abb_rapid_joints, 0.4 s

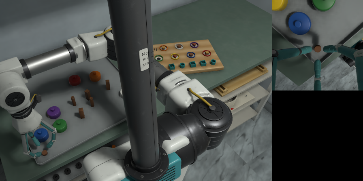R joints 103 -3 -87 93 -87 93 75, 391 197 48, 0 0 -100, -94 -34 0, 30, tips 0 -21 199, 18 10 200, -19 11 200. Torso joints 218. Base. Camera -164 134 836, 59 -33 -74, -49 -87 0
MoveAbsJ [102.6,-2.5,-87.2,92.7,-87.3,92.7,75.5], vmax, fine, tool0;
g_MoveTo 29.7;
Set_thumb [0.0,-21.3,199.2];
Set_index [18.2,10.4,199.6];
Set_middle [-18.7,10.7,199.6];
Set_torso [217.8];
Set_base [0.0,0.0,0.0];

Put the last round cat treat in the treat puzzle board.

MoveAbsJ [100.8,-2.3,-89.0,93.2,-89.2,91.0,75.6], vmax, fine, tool0;
g_MoveTo 29.6;
Set_index [18.3,10.4,199.5];
Set_middle [-18.1,10.1,199.6];
Set_base [0.0,-0.1,0.0];
